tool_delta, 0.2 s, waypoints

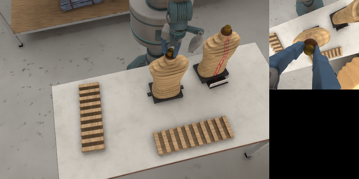R 134 909 677, 0 100 0, 92 0 -38, 31. Base. Camera 1283, -4 88 48, 100 5 0

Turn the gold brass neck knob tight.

R501499500501501520469 B500500500
